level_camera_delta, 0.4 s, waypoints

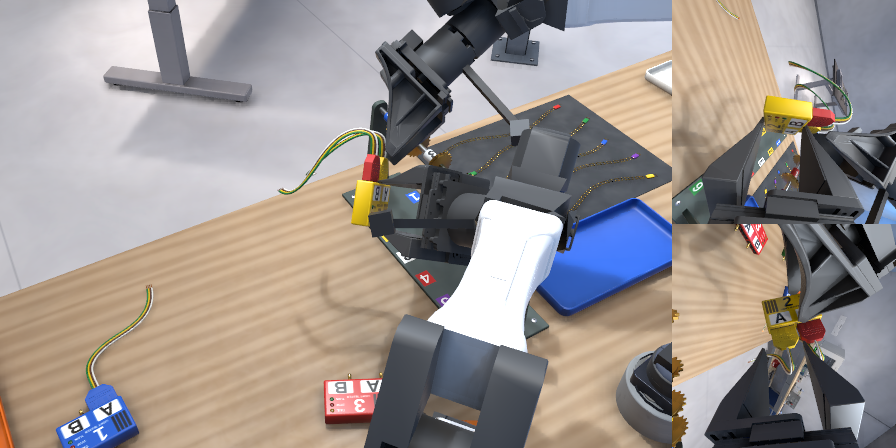R 68 527 666, -73 50 -45, -13 -76 -64, 48. L 50 548 593, -55 49 68, 17 -72 67, 49. Camera 757, 0 70 72, 100 1 0

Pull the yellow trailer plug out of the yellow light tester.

R500500500500500500500 L496487498501495515490
